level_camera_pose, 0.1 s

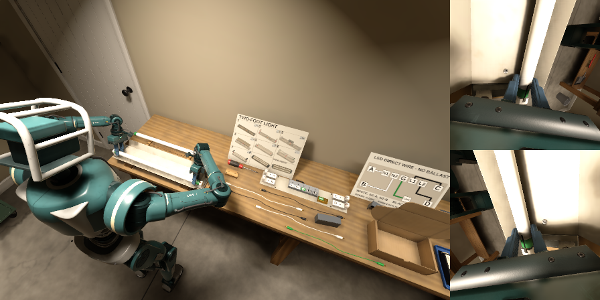R -155 983 615, -23 90 -37, 34 43 84, 25. L -648 982 819, -9 90 -42, -34 -43 -84, 25. Base. Camera 1050, 1 76 65, 100 -1 0
R461746404477590463534543584025 L338745455491590458466457416025 B500500500

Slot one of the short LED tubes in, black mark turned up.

R461746404478590463534543584000 L338746455490590458466457416000
